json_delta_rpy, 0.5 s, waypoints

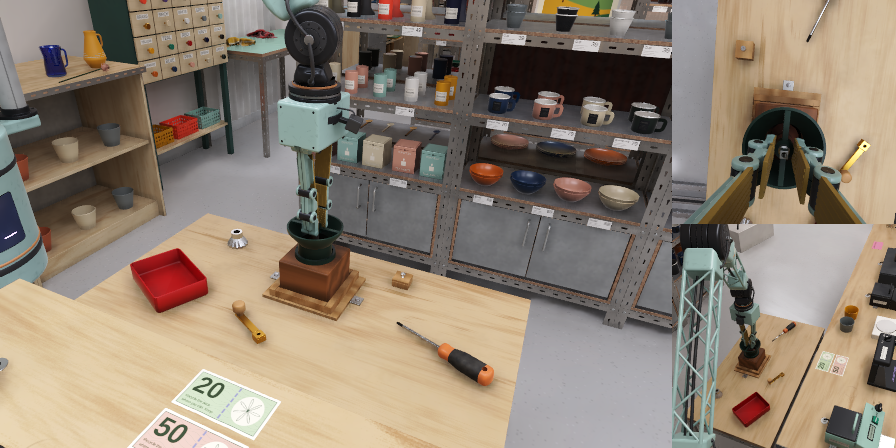R 773 259 969, 0 0 -100, -1 -100 0, 25. Base. Camera 1168 -457 1417, -38 78 -49, 89 45 2

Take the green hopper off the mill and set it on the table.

{"arm": {"position": {"x": -0.2, "y": -0.1, "z": 13.0}, "rotation": {"roll": 0.0, "pitch": 0.0, "yaw": 0.1}, "grip": 0.00}, "base": {"forward": 0.1, "left": -0.2, "turn_left": 0.0}}
